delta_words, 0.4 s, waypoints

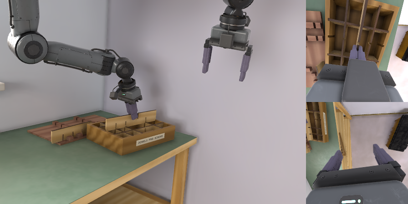R 205 84 829, 1 97 22, 90 9 -42, 94. L -56 327 1177, 22 95 23, 73 0 -68, 5. Base. Camera 420, 2 22 98, 100 -8 0

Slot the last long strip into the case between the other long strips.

R right 0 L left 1 down 28 near 1 tipaway 0 close 5 B500500500
